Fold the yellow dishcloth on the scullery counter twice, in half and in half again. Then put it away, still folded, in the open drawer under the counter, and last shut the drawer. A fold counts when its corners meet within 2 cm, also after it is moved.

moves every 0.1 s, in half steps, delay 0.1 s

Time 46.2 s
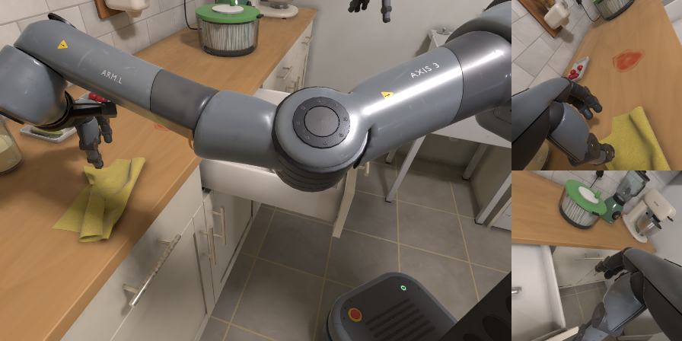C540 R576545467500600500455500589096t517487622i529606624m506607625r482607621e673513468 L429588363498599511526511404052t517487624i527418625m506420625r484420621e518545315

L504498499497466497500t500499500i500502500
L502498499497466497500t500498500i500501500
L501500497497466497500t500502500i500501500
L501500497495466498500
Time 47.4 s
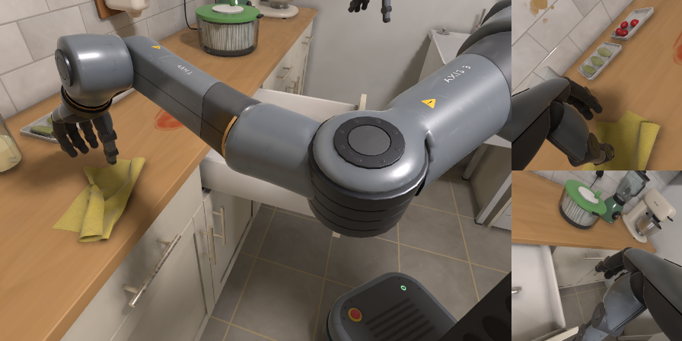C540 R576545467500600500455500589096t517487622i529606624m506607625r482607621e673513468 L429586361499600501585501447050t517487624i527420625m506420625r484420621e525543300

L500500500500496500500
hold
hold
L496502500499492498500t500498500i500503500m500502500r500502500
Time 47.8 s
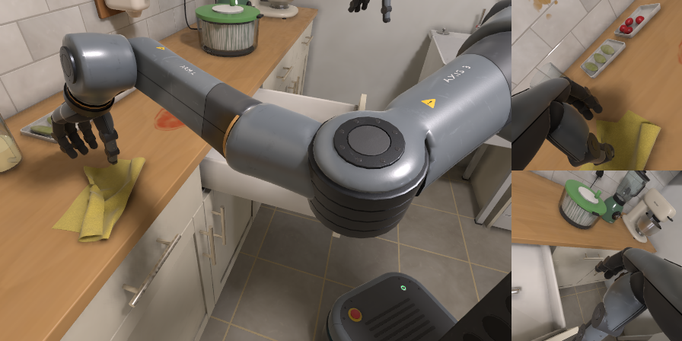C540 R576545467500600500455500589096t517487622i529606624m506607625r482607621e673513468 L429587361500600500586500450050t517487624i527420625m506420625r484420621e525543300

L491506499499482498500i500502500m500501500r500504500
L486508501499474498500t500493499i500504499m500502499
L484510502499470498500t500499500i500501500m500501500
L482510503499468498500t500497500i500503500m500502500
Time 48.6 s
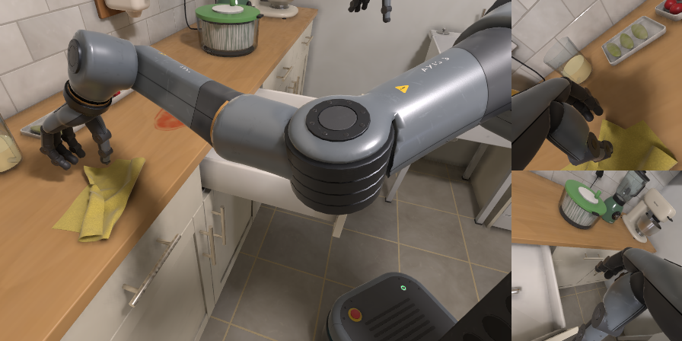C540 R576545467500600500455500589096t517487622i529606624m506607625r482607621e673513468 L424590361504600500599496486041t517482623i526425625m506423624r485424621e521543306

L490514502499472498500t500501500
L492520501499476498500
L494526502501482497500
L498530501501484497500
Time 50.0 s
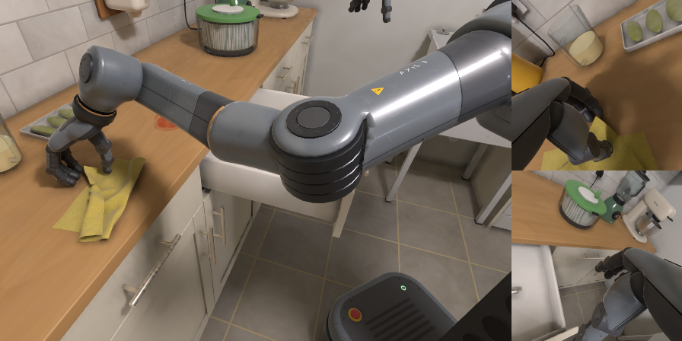C540 R576545467500600500455500589096t517487622i529606624m506607625r482607621e673513468 L422599362506600501599494513038t517481624i526426625m506426624r485427621e519547314

Lt500496500i499505500m500505500r501506500
Lt500496500i500505500m500505500r501506500
Lt500496500i499505500m500505500r501506500
Lt500496500i499506500m500505500r501506500
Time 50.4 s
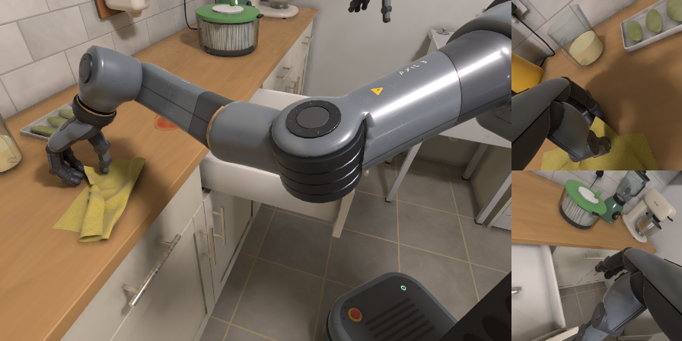C540 R576545467500600500455500589096t517487622i529606624m506607625r482607621e673513468 L422599362507600500599493513026t517475624i525433625m506433624r486435621e519547314

Lt500496500i499506500m500505500r501506499
Lt500496500i499506500m500505500r501506499
Lt500496500i499506500m500505500r501506500
Lt500495500i499506500m500505500
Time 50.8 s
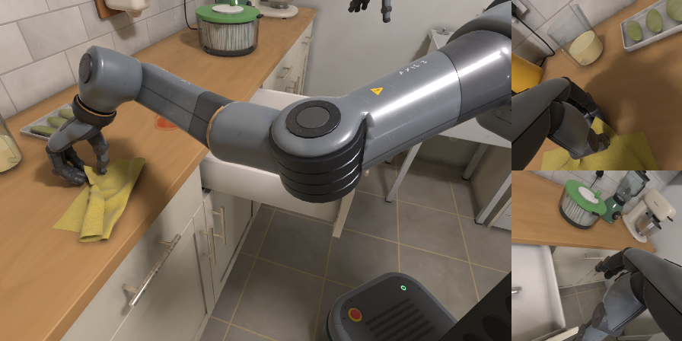C540 R576545467500600500455500589096t517487622i529606624m506607625r482607621e673513468 L422599362507600500599493513016t517471624i525439625m506438625r486442621e519547314

Lt500495500i499506500m500505500r500505500
Lt500495500i499507500m500505500r500504500
Lt500495500i499507499m500505500r501506500
Lt500495500i499507498m500505500r500505500
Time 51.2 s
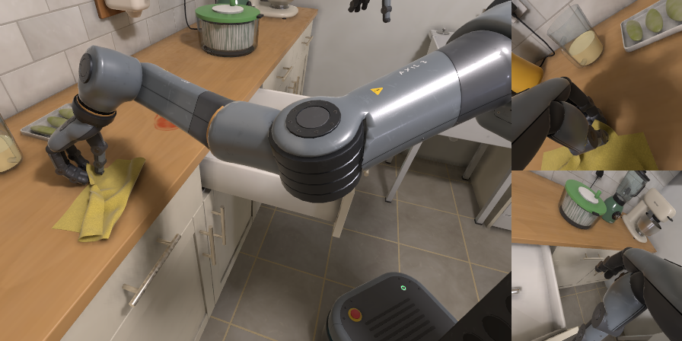C540 R576545467500600500455500589096t517487622i529606624m506607625r482607621e673513468 L422599362507600500599493513004t517465624i524446626m506445625r487447621e519547314

Lt500495500m500505500r500504500
L502498499t500494500m500505500
Lt500493499m500505500
Lt500495499i500502500m500501500
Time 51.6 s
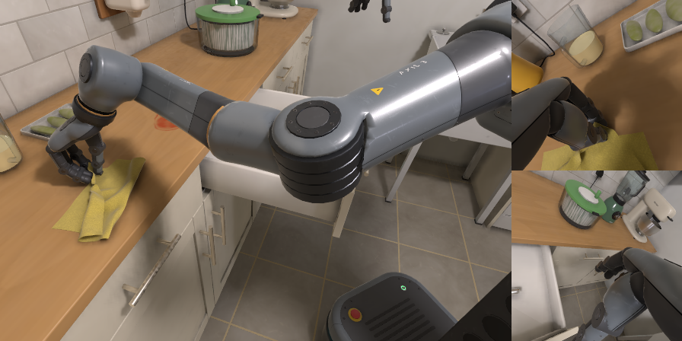C540 R576545467500600500455500589096t517487622i529606624m506607625r482607621e673513468 L422599362507600500599493513000t516463625i524449625m506450625r487452621e519547314

L500498500t501491497i500505498m500502498
Lt502486496i499508498m500503498
L500498500t502485495i499509497m500504498
hold
hold
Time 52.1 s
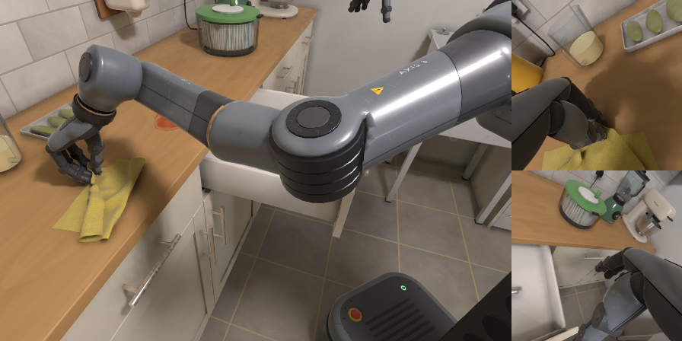C540 R576545467500600500455500589096t517487622i529606624m506607625r482607621e673513468 L422599362507600500599493513000t516461624i524448625m506451625r487452621e519547314

hold
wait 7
L508482503500508500500
L517466506501516497500
L525458507501520497500
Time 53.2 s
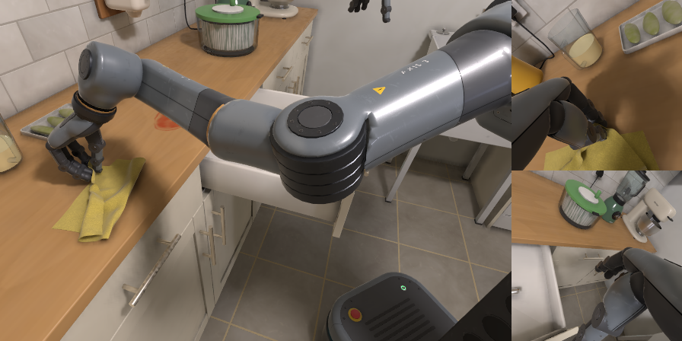C540 R576545467500600500455500589096t517487622i529606624m506607625r482607621e673513468 L423595363507600500599493508000t516462624i524449625m506451625r487452621e519545312

L529460508499522498500
L532462509499524498500
L534466510499526496500e510482472
L538468509499528496500e512484471
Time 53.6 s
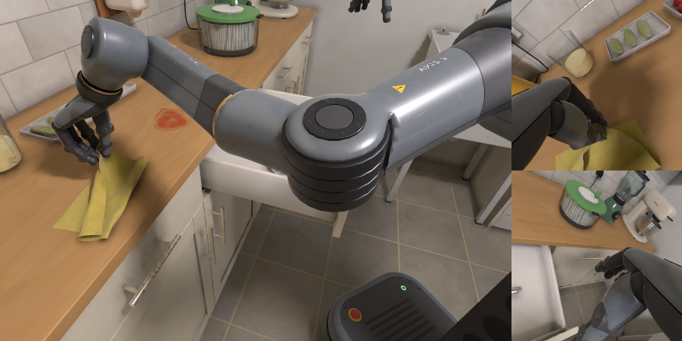C540 R576545467500600500455500589096t517487622i529606624m506607625r482607621e673513468 L430587364509600499599491490000t516462624i524449625m506451625r487452621e521542306

L538470509501526497500e513490473
L533476508501522497500
L526482507499516498500
L514490503499510498500
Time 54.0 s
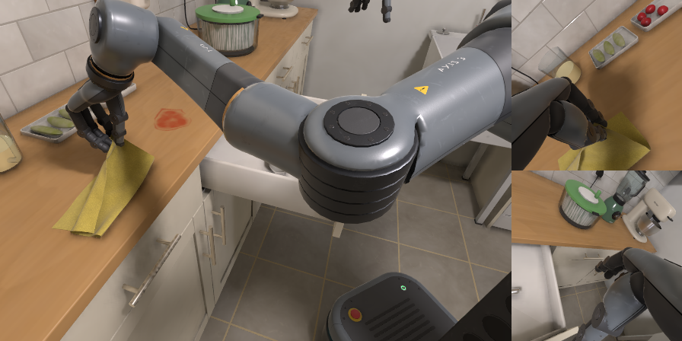C540 R576545467500600500455500589096t517487622i529606624m506607625r482607621e673514468 L436582366509600497596490475000t516462624i524449625m506451625r487452621e523540302

hold
hold
hold
hold
L509514507499504498500
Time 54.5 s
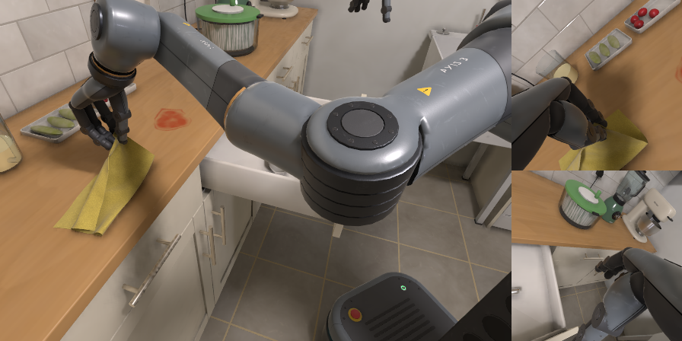C540 R576545467500600500455500589096t517487622i529606624m506607625r482607621e673514468 L437581366510599497595489472000t516462624i524449625m506451625r487452621e524540301

L518526512499510496500
L520530513499512496500
L515528511499510496500
L498528512499510496500
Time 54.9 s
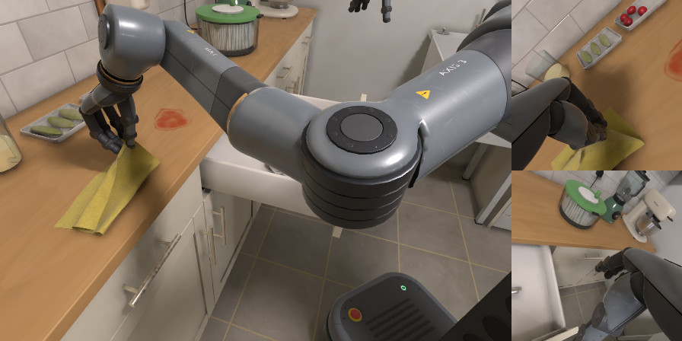C540 R576545467500600500455500589096t517487622i529606624m506607625r482607621e673514468 L440585368512599495593487467000t516462624i524449625m506451625r487452621e524542301

L477526513500510496500
L464526512499510498500
L465526510499508498500
L471526507499506498500
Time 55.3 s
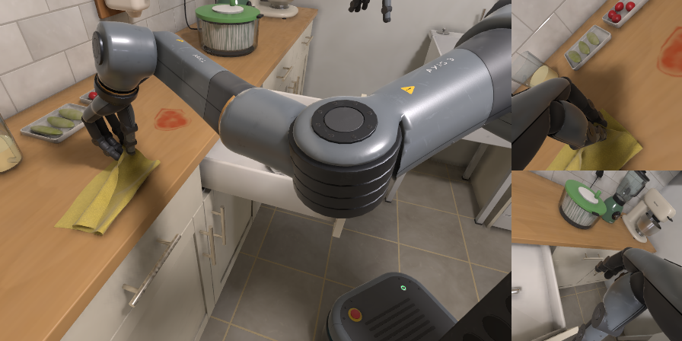C540 R576545467500600500455500589096t517487622i529606624m506607625r482607621e673514468 L437592371514599493590484460000t516462624i524449625m506451625r487452621e521542306

L474524506499504498500
L484514504
L496504501
hold
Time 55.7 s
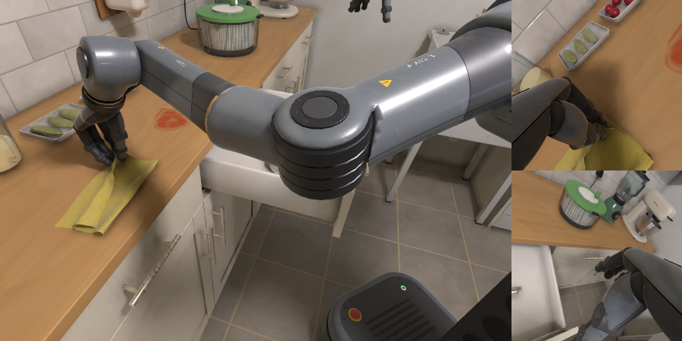C540 R576545467500600500455500589096t517487622i529606624m506607625r482607621e673514468 L432597372516598492588482457000t515462624i524449625m506451625r487452621e518543312

hold
L500500500501502504500i499508497
L500500500502502506500t502492497i500502499m500499499r500495500
L498500501503500507500t502503499i501492500m500489500r499487500
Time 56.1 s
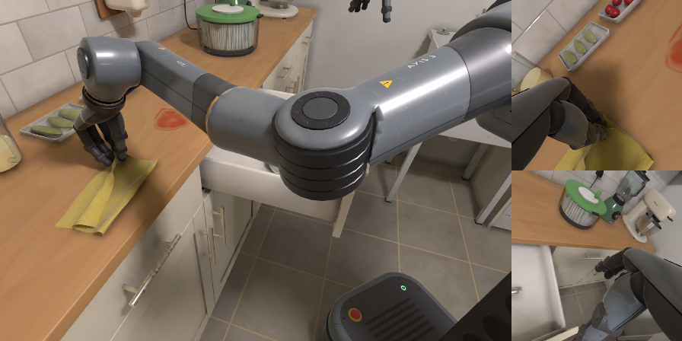C540 R576545467500600500455500589096t517487622i529606624m506607625r482607621e673514468 L432597372515599493588484456000t515462624i524449625m506451625r487452621e519543311

L498500501504500509500t501511499i501487500m500486500r499484500
L498502501506500510500t501513500i502484500m500487500r499489500
L496502500508500514500t500510500i501488499m500491500r499492500
L494502502509500516500t500504500i501495500
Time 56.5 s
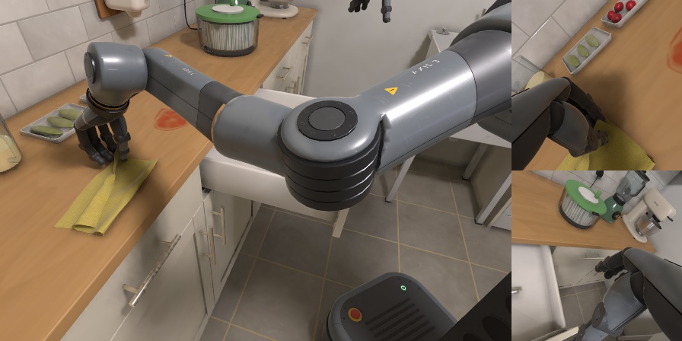C540 R576545467500600500455500589096t517487622i529606624m506607625r482607621e673514468 L431597372508600496589491456016t517470623i525438625m506438625r486437621e520545309

L493502503509500518500
L487500505510500520500
L486498503510498520500r500499500
L494476496508498514500
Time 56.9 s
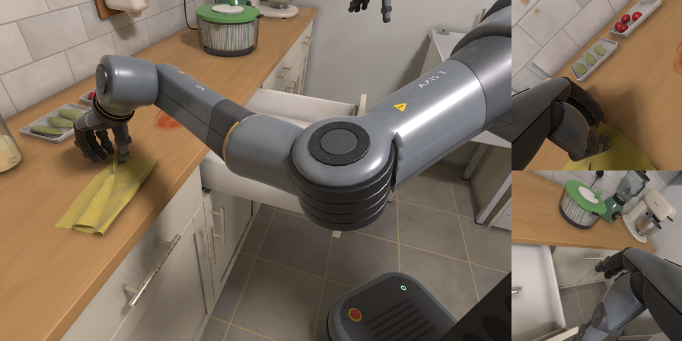C540 R576545467500600500455500589096t517487622i529606624m506607625r482607621e673514468 L429597373495600502589506456025t517474623i525433625m506433625r486433621e524548306

L509456486505496507500e511486474
L517460463500484500500
L523480444500472494500
L524492432498466490500
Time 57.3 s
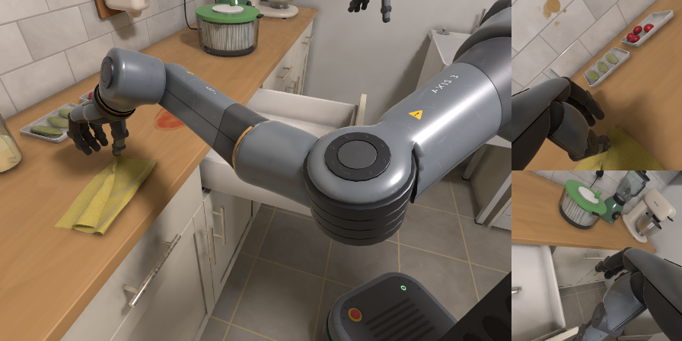C540 R576545467500600500455500589096t517487622i529606624m506607625r482607621e673513468 L429590369488599505591513461025t517474623i525433625m506433625r486432621e527548300

L523496428498466490500
L521498429498466490500
L523498428498464490500
L523500433496466491500
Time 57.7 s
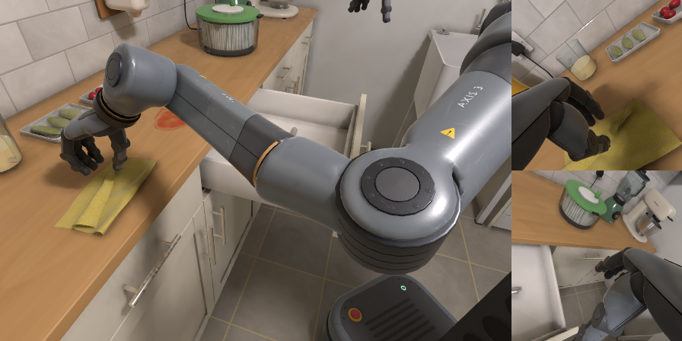C540 R576545467500600500455500589096t517487622i529606624m506607625r482607621e673513468 L434589354494600502599506486025t517474623i525433625m506433625r486432621e533549294

L519508441497470493500e519500482
L514520454498478494500
L509528468499488496500
L505520485499494496500
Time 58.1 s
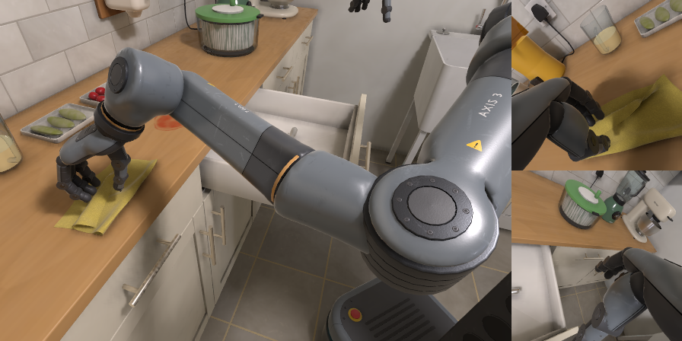C540 R576545467500600500455500589096t517487622i529606624m506607625r482607621e673513468 L439591340499600500600501509025t517474623i525433625m506433625r486432621e538551290

L502508495499498498500
hold
hold
L501500502499502503500t500497500i500504500m500503500r500503500
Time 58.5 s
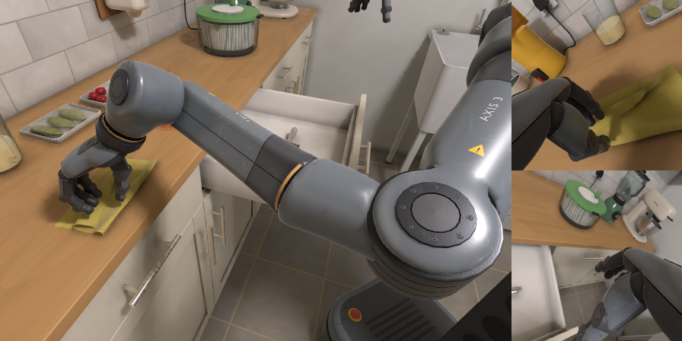C540 R576545467500600500455500589096t517487622i529606624m506607625r482607621e673513468 L439593339500600500599500510025t517474623i525433625m506433625r486432621e538551290

L501504502500504506500t500495500i499506500m500505500r501506500
L503508501500506506500i499506500m500505500
L502510499500504506500t500496500i499507500m500505500r501506500
L500514500500502504500t500496500m500505500r500505500
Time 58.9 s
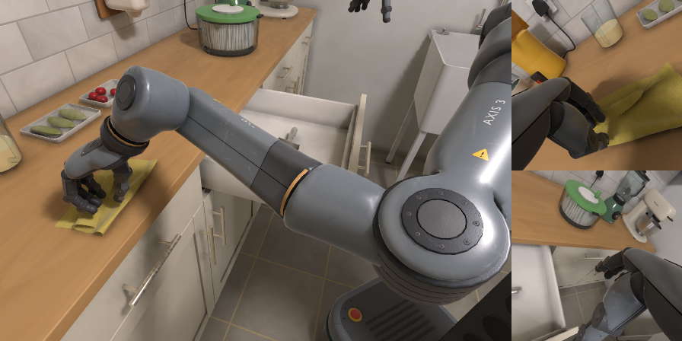C540 R576545467500600500455500589096t517487622i529606624m506607625r482607621e673513468 L440594339496600499600504507015t517470623i525439625m506438625r486438621e540552289

L500518500t500496500m500504500
L500516500t500496500m500503500
L500514500t500499500i500501499
Lt501495498i499506498m500502499r501508500
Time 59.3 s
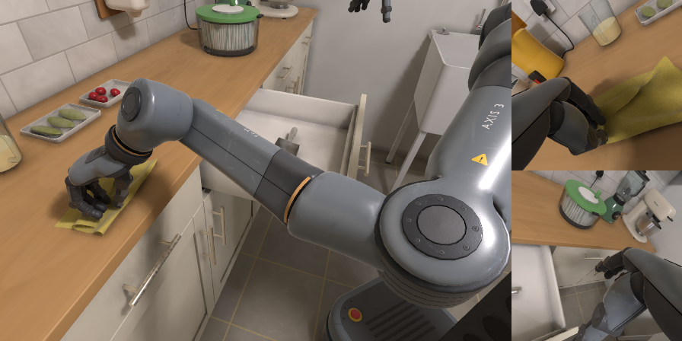C540 R576545467500600500455500589096t517487622i529606624m506607625r482607621e673513468 L439598339495600499600505507006t517465623i524443625m506443625r486442621e541554289

Lt500499500i500499500m500500499r500501500
Lm500499500r500499499
Li500497501m500499501
Li500499500r500498500
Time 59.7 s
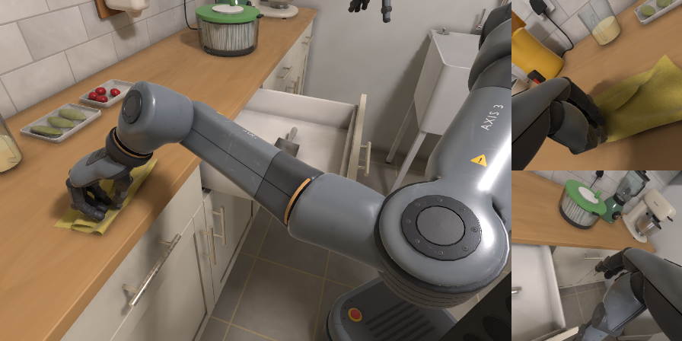C540 R576545467500600500455500589096t517487622i529606624m506607625r482607621e673513468 L440598339495600499600505507005t517464623i524443625m506443624r487444621e541554289

L500502500
L500506500507500501500
L499510498514502503500
L501512497512502502500t500499500
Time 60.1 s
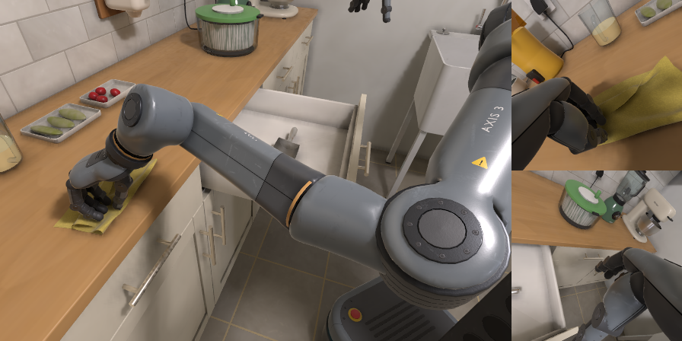C540 R576545467500600500455500589096t517487622i529606624m506607625r482607621e673513468 L439599339494600503600506507005t516464623i524443624m506443625r486443621e541554289

hold
L500508500
hold
hold
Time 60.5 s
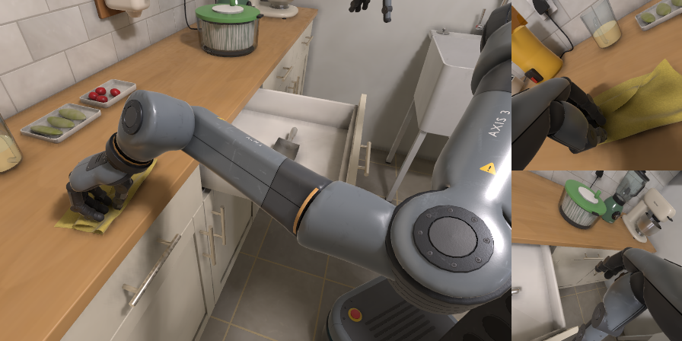C540 R576545467500600500455500589096t517487622i529606624m506607625r482607621e673513468 L440599339493600506600507506004t516463623i524443624m506443625r487443621e543556288

hold
L499508498t501504500i500497500m500497499r500497500
L497508499t501511500i501491500m500490499r499492500
L493508499t501519500i501486500m500484499r499491500
L494506500t501527500i502483500m500485500r499488500
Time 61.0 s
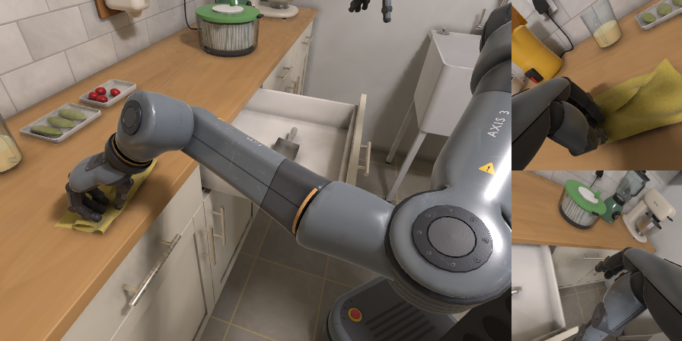C540 R576545467500600500455500589096t517487622i529606624m506607625r482607621e673513468 L439599339493600506600507506018t517469622i525435624m506434624r486436621e543555289

L496506500t501532499i502483500m500484501r499486500
L495506498t501534497i502483500m500484501r498482500
L495508498t500534495i502483500m500482500r498478500
L493508499t500528495i501485500m500484500r498481500
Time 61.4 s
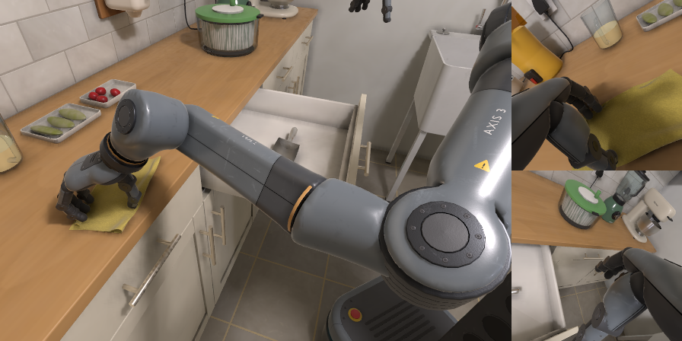C540 R576545467500600500455500589096t517487622i529606624m506607625r482607621e673513468 L438599339493600507600506506069t519501622i527416625m506416625r484419621e542555289

L493504499
L494500500t500506499
L494502500t499493503
L494502500t498485505m500498500r500499500
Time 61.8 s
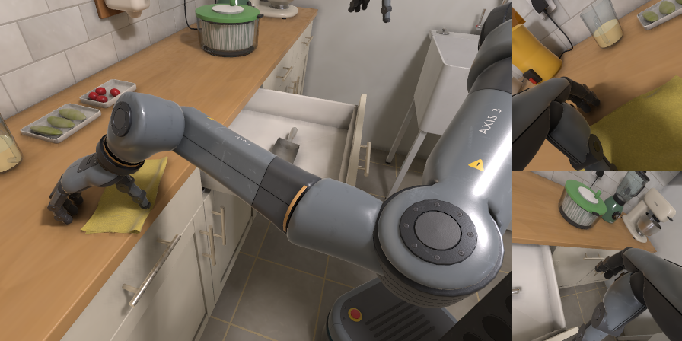C540 R576545467500600500455500589096t517487622i529606624m506607625r482607621e673513468 L436599339493600506600506506096t518521618i528404625m506403625r483404621e541555290

L493504499t499482505m500499500
L493506499t499483504
L493508499t500486503m500501500
L490508497t500488502
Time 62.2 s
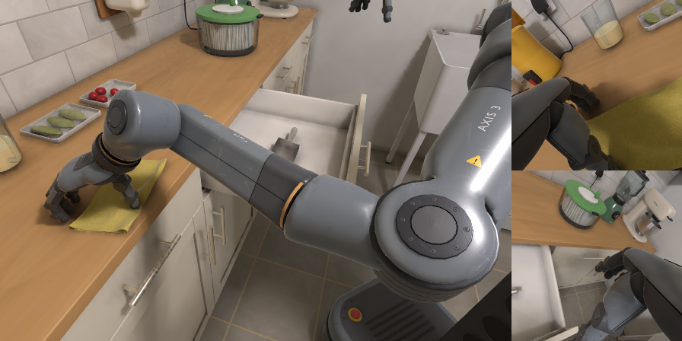C540 R576545467500600500455500589096t517487622i529606624m506607625r482607621e673513468 L435599339494600507600506506088t517507623i528404625m506402625r483403621e540555291

L490508497t500489502
L490508497
L493508499t500492501
L493506499
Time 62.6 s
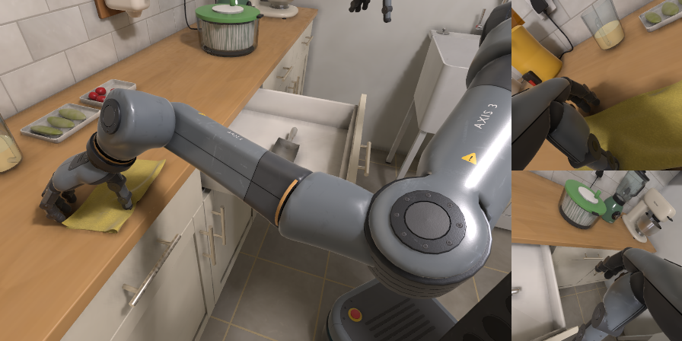C540 R576545467500600500455500589096t517487622i529606624m506607625r482607621e673513468 L434599339494600507600505506082t516501624i528404625m506403625r483403621e539555291

L490506497
L490506497t501496501
L493506499t501497501
L493506499t501498501
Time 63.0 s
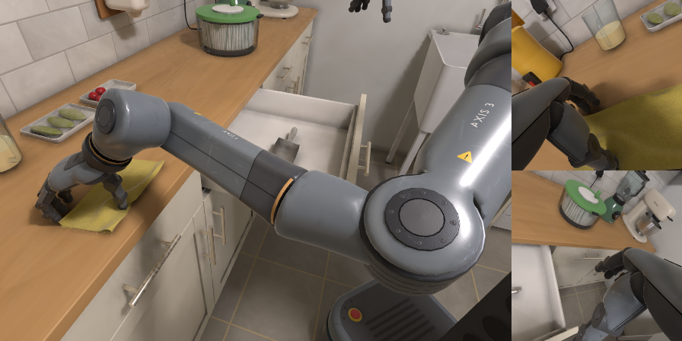C540 R576545467500600500455500589096t517487622i529606624m506607625r482607621e673513468 L432598339494600506600505506080t517500624i528404625m506403625r483403621e538554292

L493506499t500498500
L493506499t500499500
L493506499
L493506499t500499500
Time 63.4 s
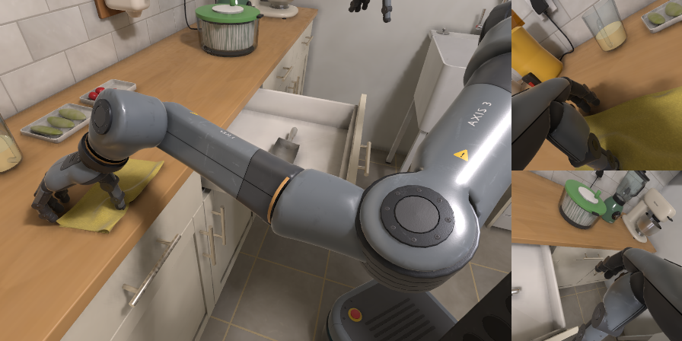C540 R576545467500600500455500589096t517487622i529606624m506607625r482607621e673513468 L431598339494600506600506506082t517502624i528404625m506403625r483403621e537554293

L493504499
Lt500499500
L497500499
L500486500
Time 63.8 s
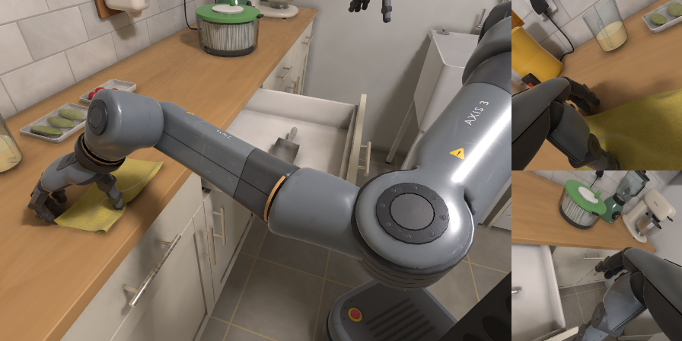C540 R576545467500600500455500589096t517487622i529606624m506607625r482607621e673513468 L430598339494600506600506506083t517503624i528404625m506403625r483403621e537554293

L500474500
L501466502t500501500
L501462502t500502500
L500474500
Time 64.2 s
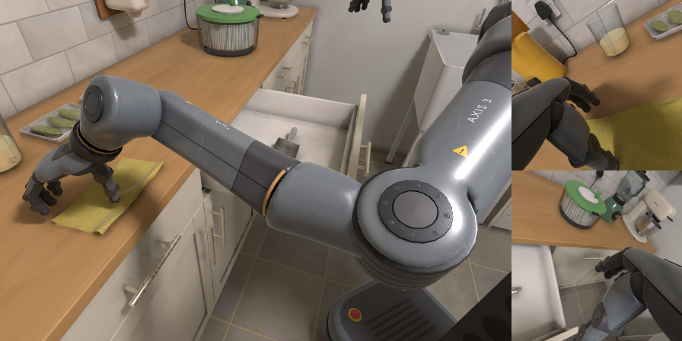C540 R576545467500600500455500589096t517487622i529606624m506607625r482607621e673513468 L430593339493600506600506506083t517502624i528404625m506403625r483403621e536553293

hold
hold
hold
L503500503500510500500t500498500i500503500m500503500r500502500
L505500507498520501500t500499500i500502500m500501500r500504500
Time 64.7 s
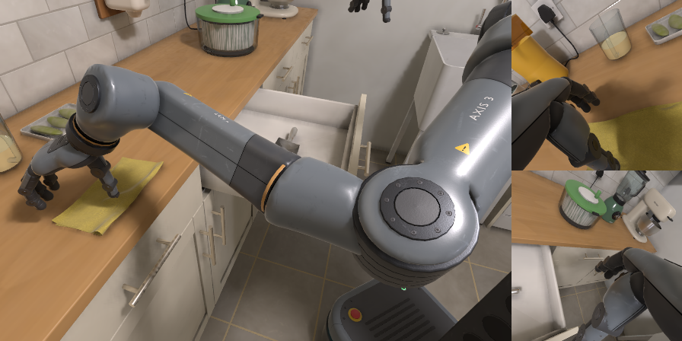C540 R576545467500600500455500589096t517487622i529606624m506607625r482607621e673513468 L430591339493600506600506506084t517504624i528404625m506403625r483403621e536552293

L506502509498530501500t500494501i500504501m500502500
L506502509498536501500t500497500i500501500m500502500
L506500509497536499500t500498500i500502500m500501500
L508502510496536500500t500502499i500500499m500502500
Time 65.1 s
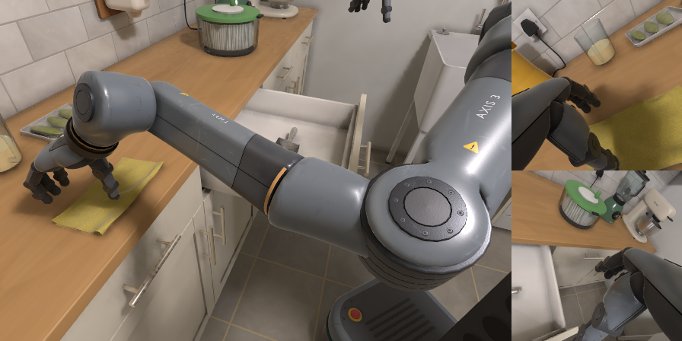C540 R576545467500600500455500589096t517487622i529606624m506607625r482607621e673513468 L431591340495600506599506486077t517499624i528407625m506405625r483407621e537550291

L506502510498536501500t500501500i500501500m500501500
L506502509498536501500t500495500i500503500m500503500
L507500508497538499500t500499500i500499500m500501500
L508502510497538499500m500499500
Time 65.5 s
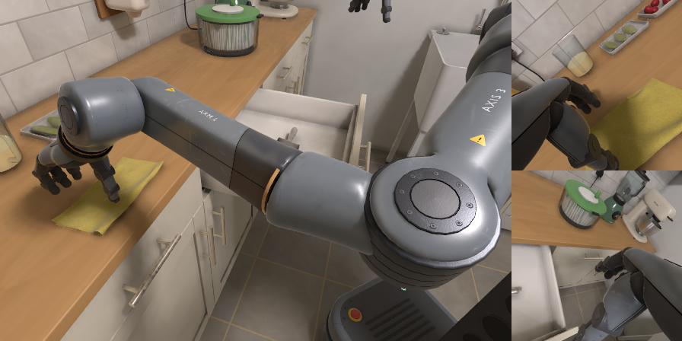C540 R576545467500600500455500589096t517487622i529606624m506607625r482607621e673513468 L432592342496600505591506459075t517499624i528409625m506407625r483407621e536548290

L506502510498538501500m500499500
L506500510498536501500
L506500510496536500500
L506500510496538500500
